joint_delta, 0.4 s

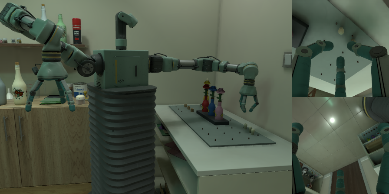R joints -17 125 11 111 -85 84 90, 388 -426 280, 0 0 -100, 0 100 0, 142, tips 0 -82 147, 71 41 147, -71 41 147. L joints 85 80 -89 72 -122 105 2, 408 638 135, -1 -1 -100, 73 69 -1, 31, tips 0 24 147, 20 -12 146, -21 -12 146. Torso joints 335. Base. Camera 1191 -551 451, -84 51 -19, 52 85 1

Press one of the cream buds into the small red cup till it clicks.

R500500500501499499501500 L455485452465580377531501t500501500i500500500m500500500 B500500500
